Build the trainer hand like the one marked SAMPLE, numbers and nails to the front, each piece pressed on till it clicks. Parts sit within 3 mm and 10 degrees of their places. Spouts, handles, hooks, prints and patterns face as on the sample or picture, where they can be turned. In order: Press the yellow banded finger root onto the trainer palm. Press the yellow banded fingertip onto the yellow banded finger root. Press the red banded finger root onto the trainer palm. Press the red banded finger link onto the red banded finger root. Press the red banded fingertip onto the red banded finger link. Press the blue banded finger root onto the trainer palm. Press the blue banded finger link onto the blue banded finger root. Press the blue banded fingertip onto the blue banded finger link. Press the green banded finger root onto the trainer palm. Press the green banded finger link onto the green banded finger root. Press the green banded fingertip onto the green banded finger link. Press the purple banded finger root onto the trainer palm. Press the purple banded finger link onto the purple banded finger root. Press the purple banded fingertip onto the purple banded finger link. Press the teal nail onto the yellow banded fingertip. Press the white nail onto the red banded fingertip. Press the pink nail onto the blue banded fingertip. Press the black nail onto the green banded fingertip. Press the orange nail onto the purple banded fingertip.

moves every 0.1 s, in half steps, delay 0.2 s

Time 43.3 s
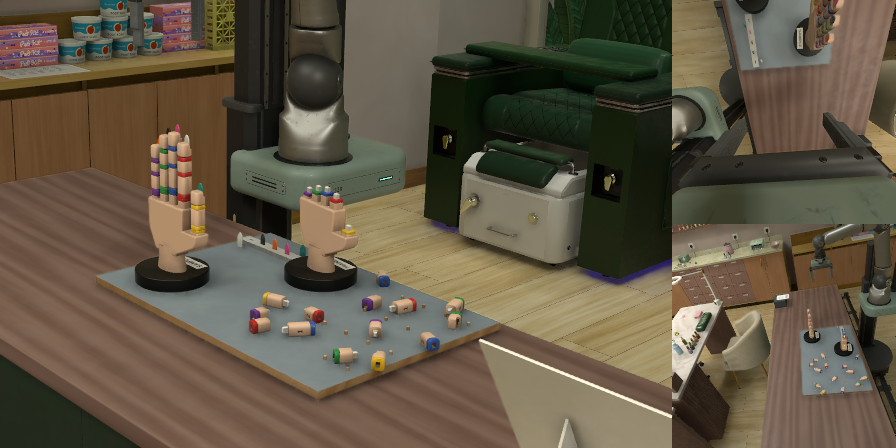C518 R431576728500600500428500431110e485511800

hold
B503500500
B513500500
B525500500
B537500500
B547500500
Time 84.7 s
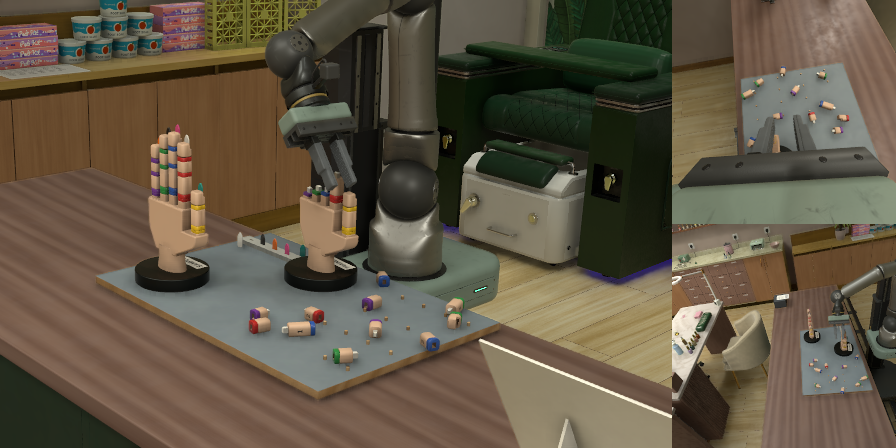C518 R506620661539577450421499438027e536552764

R473574442497492498500e462522411
R477582455498492499500
R479588464498492499500
R487588475497492498500
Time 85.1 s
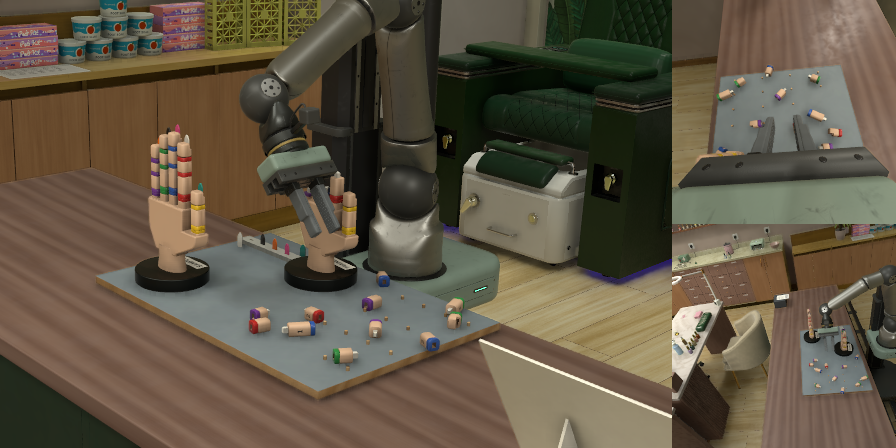C518 R500635647544576452426500432027e528556742

R491584486498492499500
R496564495
R498540499498498499500
R500520500
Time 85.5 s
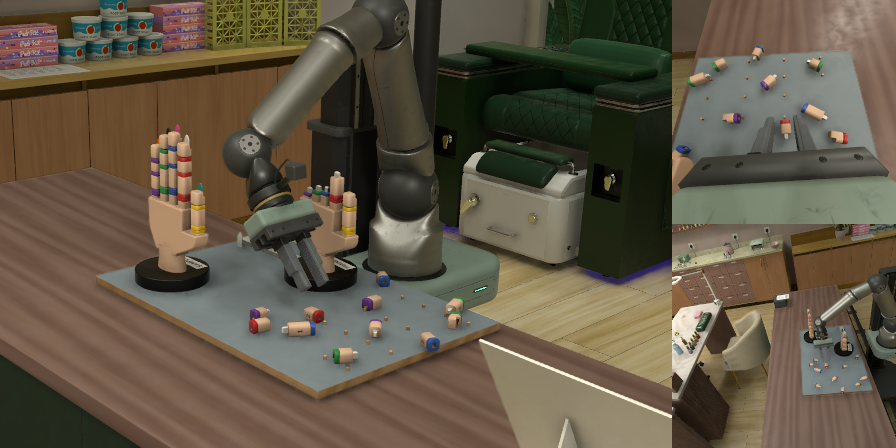C518 R497654642548575454431500428027e521562728

R500508500
hold
hold
R500512500
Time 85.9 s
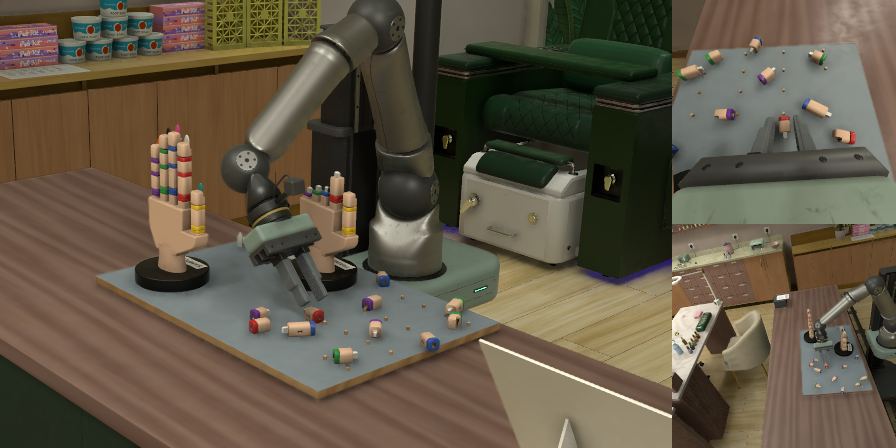C518 R497658642549574454431500427027e519564725

R500522500502502501500
R500528500
R502526501
R500516500
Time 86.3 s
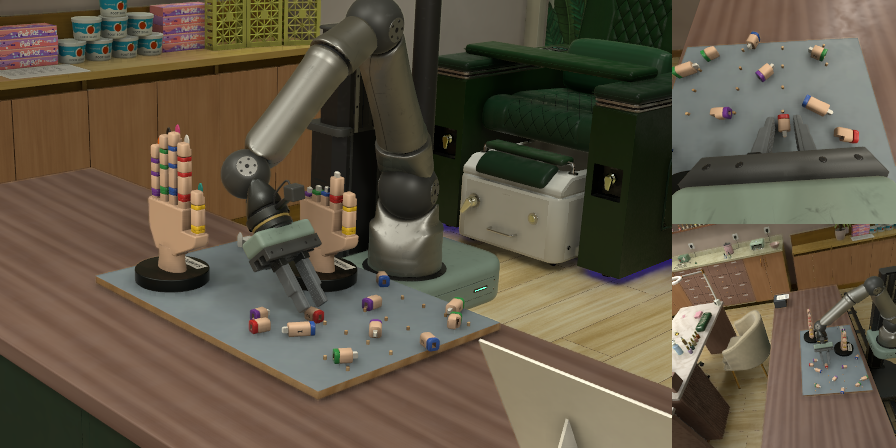C518 R497661642548575454431500428027e519564724

hold
hold
R499500502500500500473
hold
R500500500
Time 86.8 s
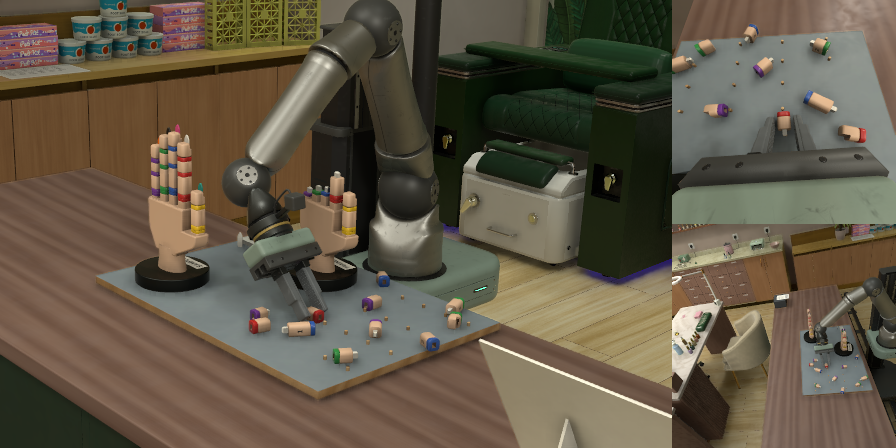C518 R497664642548575454431500428027e518565722

hold
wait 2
R500486500501502498500
R500472500502504497500
R500468500507512490500
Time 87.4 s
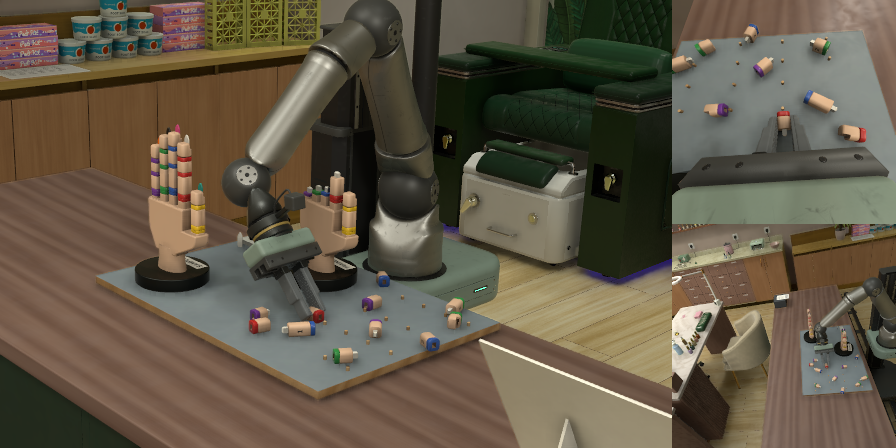C518 R497663642548575454431500428018e518565722

R500472503512522487500
R502472504515526484500
R501472506516528482500
R501474506517528480500
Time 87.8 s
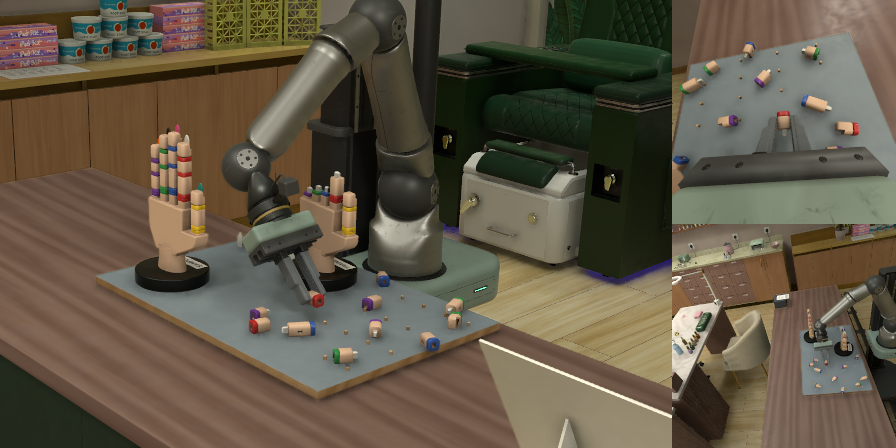C518 R497656642548574453423510437018e520563725

R502474507516528482500
R501474508516528482500
R503474510516528482500
R503474510516528482500
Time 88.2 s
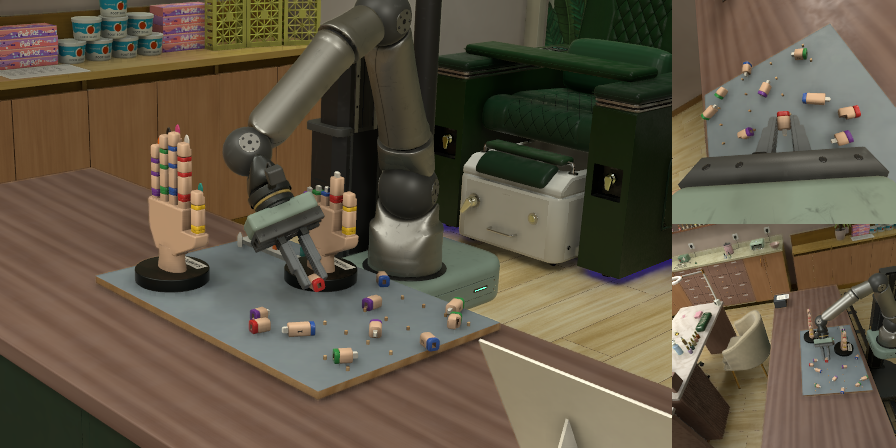C518 R497651644548573452414529458018e522561729

R502476511517528480500
R500476513517528480500
R503476512517528480500
R505476514516528482500
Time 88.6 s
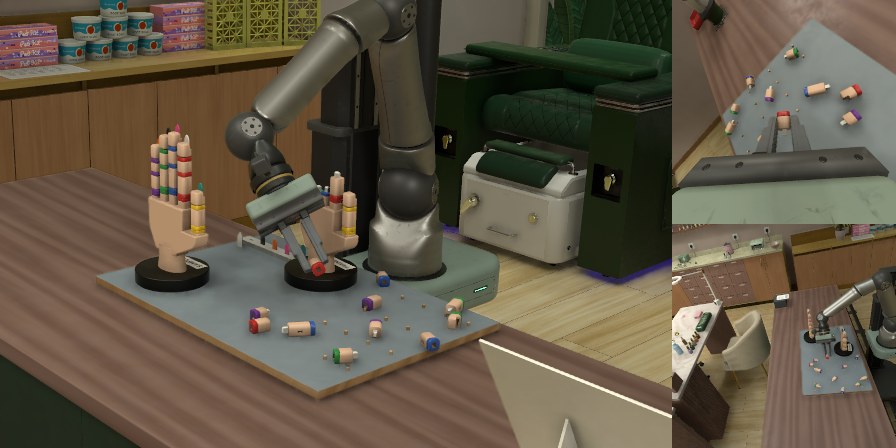C518 R498645646548573451413546483018e524559733

R503476512516528482500
R503476512517528480500
R503476512517528480500
R502476514514528481500
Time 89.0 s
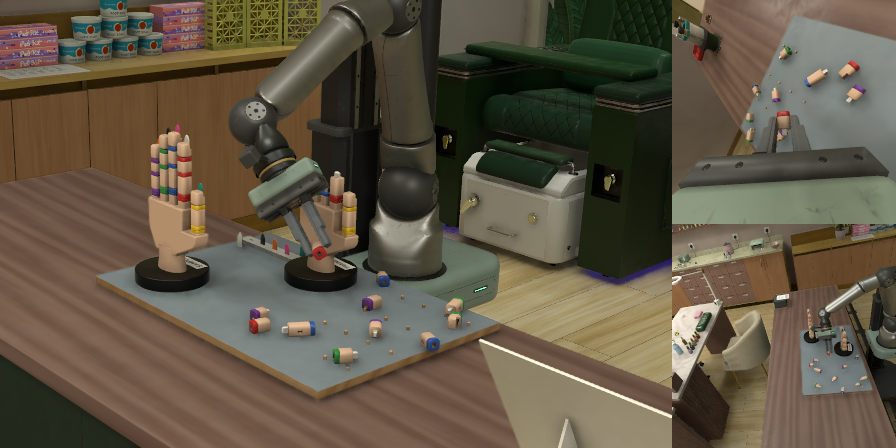C518 R499639649547572450419559508018e526557737

R504476515514528481500
R504478515517528480500
R504478515517528480500
R502478514516528479500
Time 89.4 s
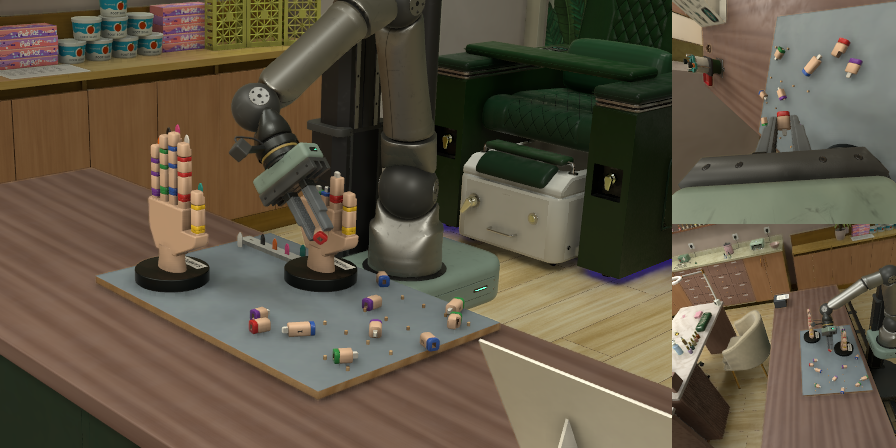C518 R499634652547571448434567533018e528555742

R504476515516528479500
R504478515516526479500
R504478515516526479500
R502478517516528479500
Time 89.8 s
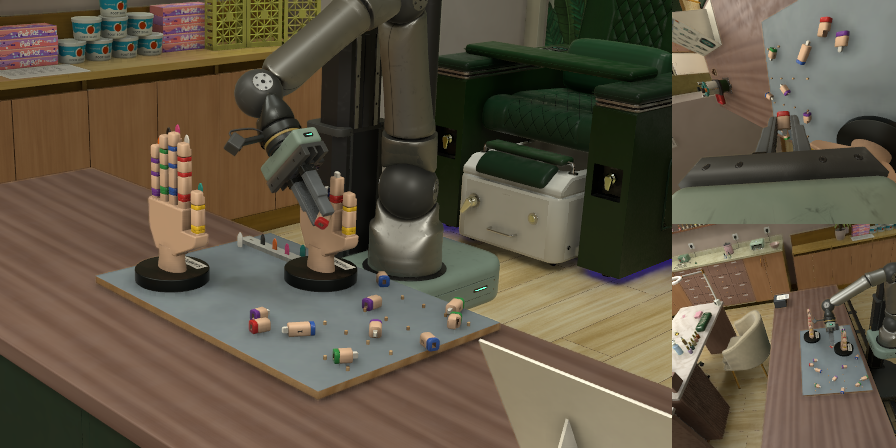C518 R500629656547571447454571554018e530554748

R504478518516528479500
R504478518516528479500
R504478515516526479500
R502478517516526479500
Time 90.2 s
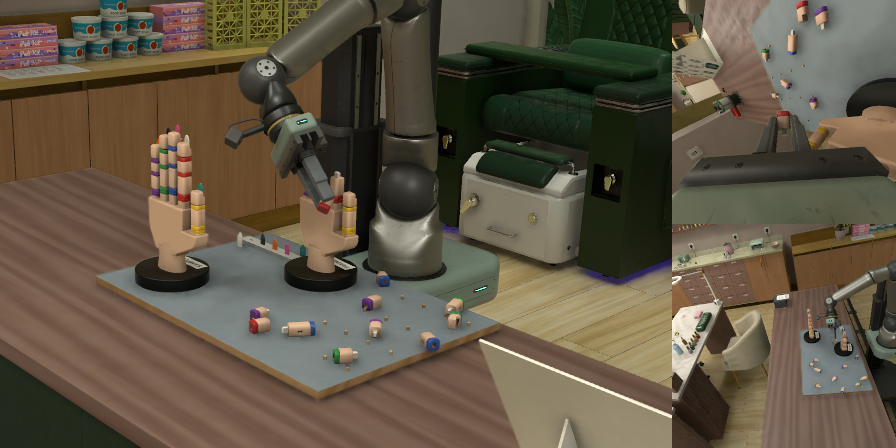C518 R501624659546570445479569570018e532553753

R502480517516526479500
R504480518516528479500
R505480516516528479500
R504480518516526479500
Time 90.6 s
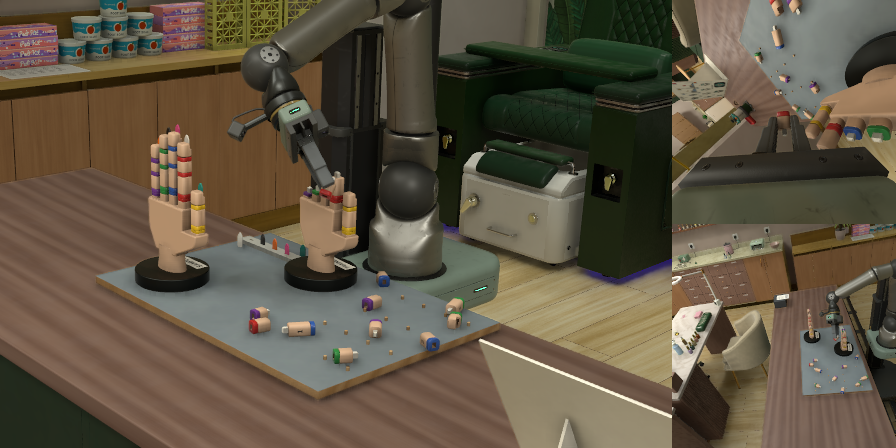C518 R502619663546569444505561579018e533552759

R504480518516526479500
R503480520517526478500
R504482521515526476500
R504482518514528478500
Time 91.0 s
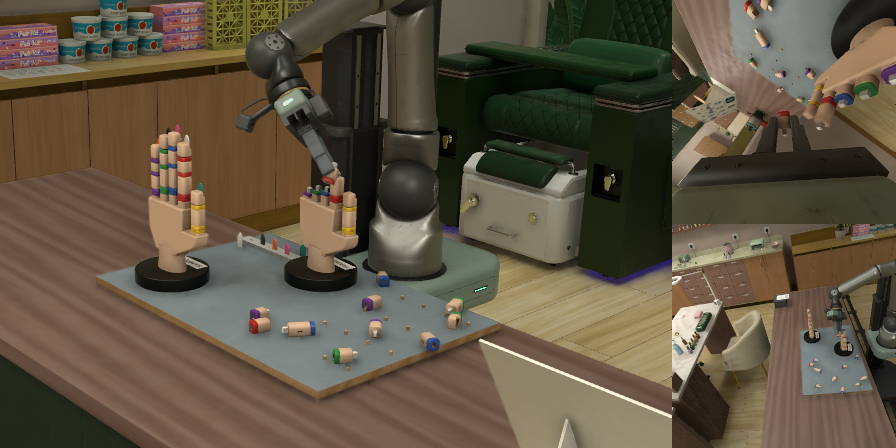C518 R503615667546568443532548582018e535552765

R506482519516526479500
R504484521516526479500
R503484522515526476500
R505486524515526476500
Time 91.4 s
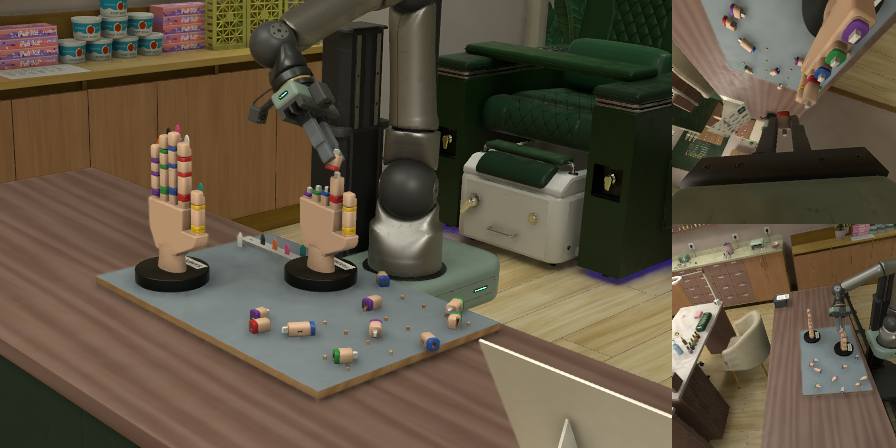C518 R503611672545568442555530578018e536552771

R505492524516526479500
R504502521516526479500
R504510515513522480500
R502516507508514486500
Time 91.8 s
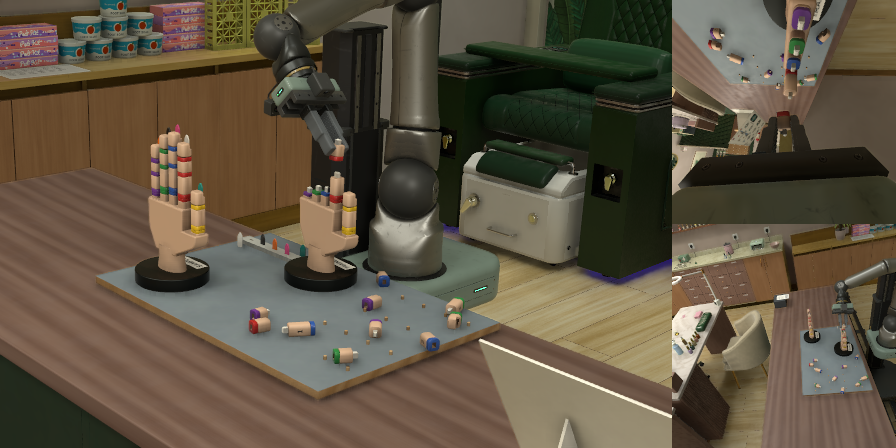C518 R504608677545567440574511567018e539552777

R500518503505508494500
R499514502
R500508500
R500504500
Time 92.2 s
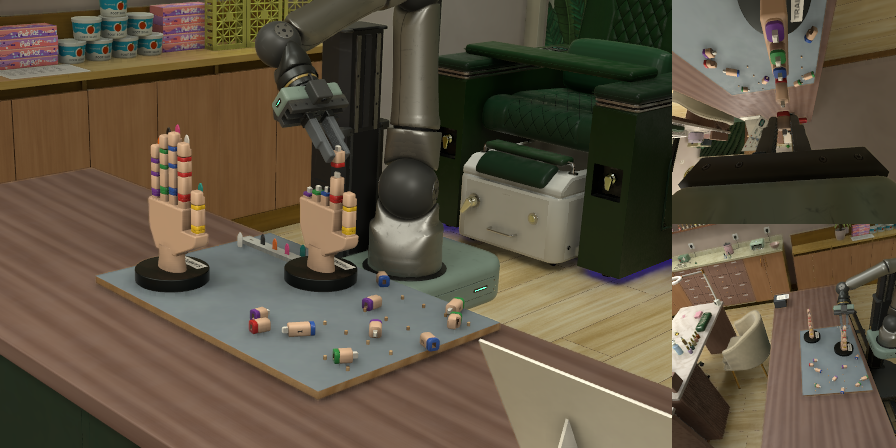C518 R505612679545566440581500559018e539553778

R500502500
hold
hold
R500504500
R501508498500502500500
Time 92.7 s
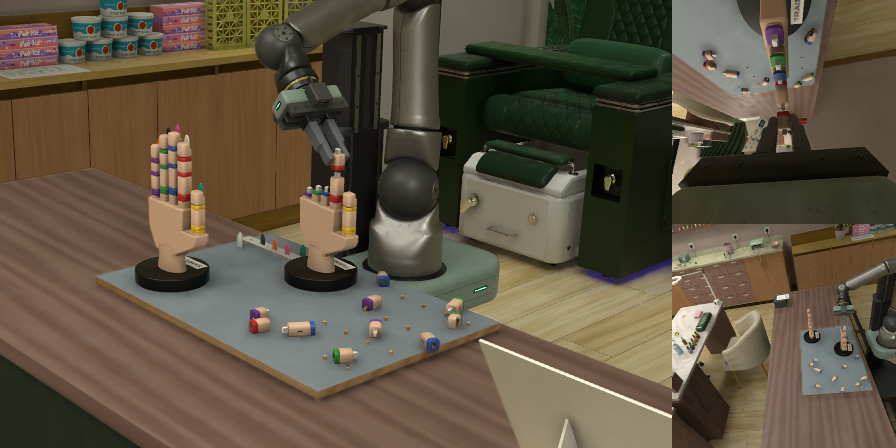C518 R505613679545566440580500559018e539553778

R501512498
R500516500
R500518500502500501500
R501522498503500502500
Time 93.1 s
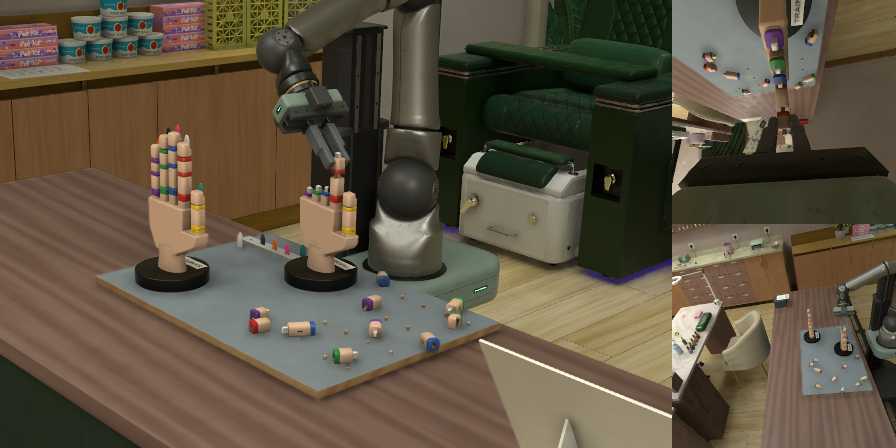C518 R505614678544566439581500559018e539553778

R502524497505500504500
R504524495
hold
R502524497506500502500
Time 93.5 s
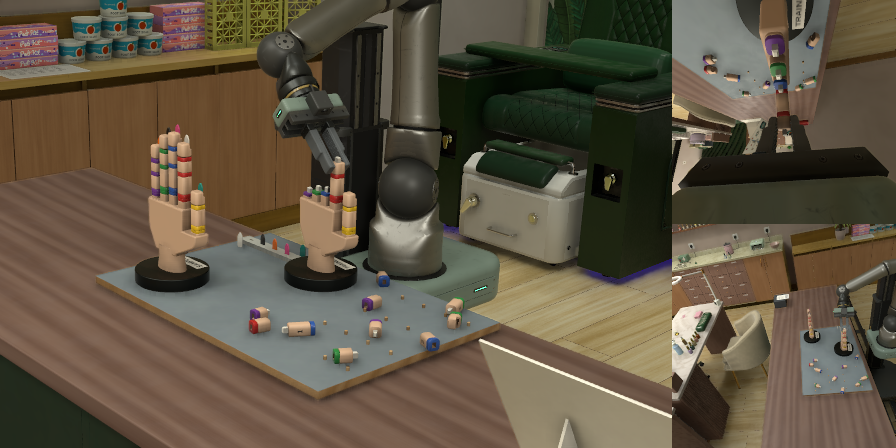C518 R505616679543567439581501559018e539552777

R502524497
hold
R502522497
R502512497503500502500
R501504498500500500510
R501502498500500500509
hold
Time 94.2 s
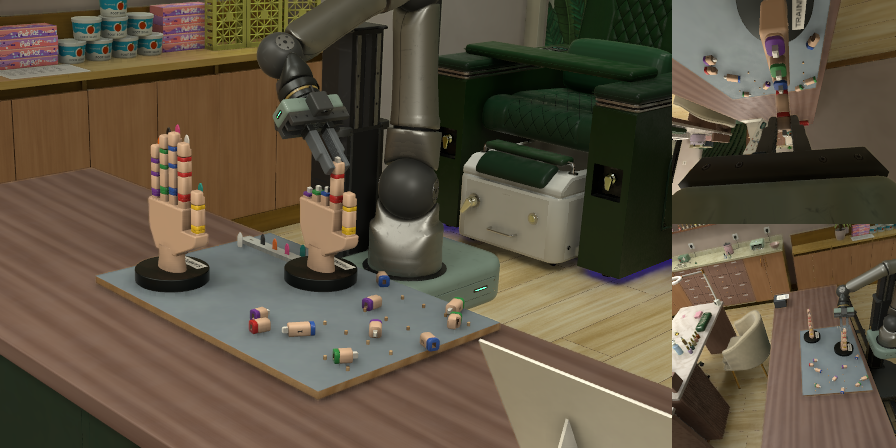C518 R505616679543567439581501558018e539553778

hold
hold
hold
R489484514
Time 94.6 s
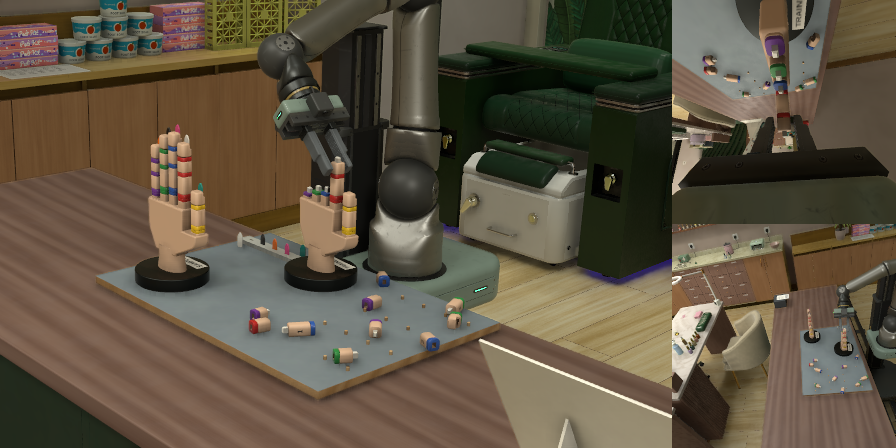C518 R505617678543567439581501559027e539553778

R477472527502498501500
R464478521502490507500
R458492506504480511500
R457510487506474512500
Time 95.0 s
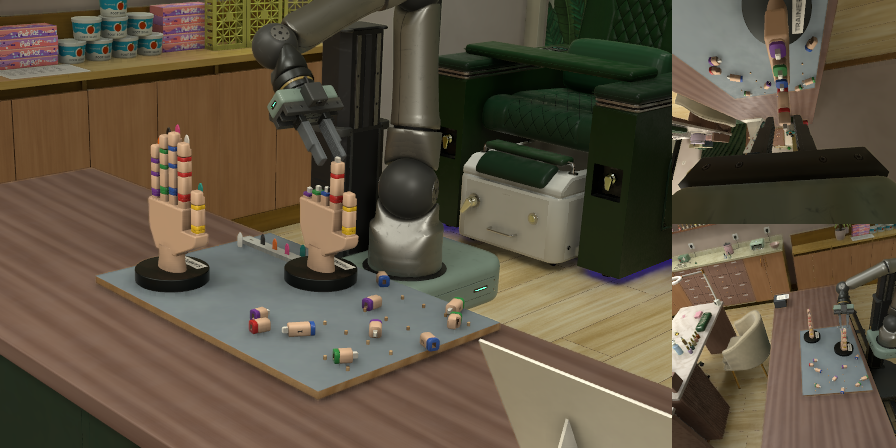C518 R501613682543568440580501560027e539553779

R459522474506470515500
R463530467506468515500
R468532463506468515500
R471534458505468516500
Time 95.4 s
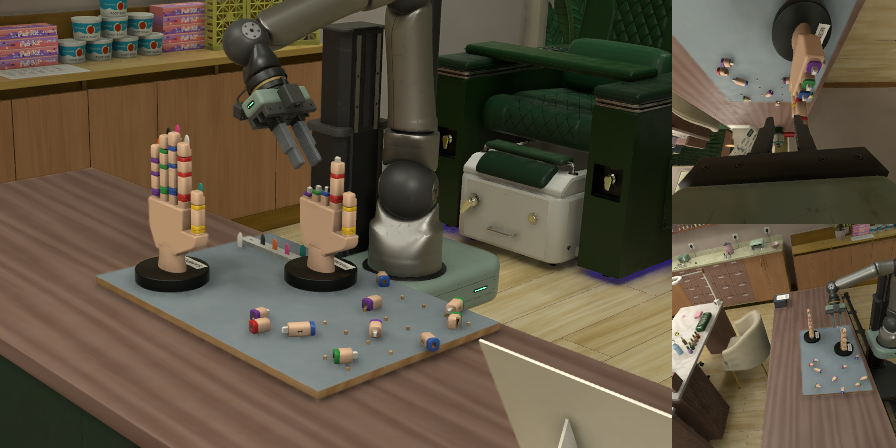C518 R492615679547575453565506575027e534552764

R474534458504468515500
R477534457504468515500
R481534456504468515500
R484534455504468515500
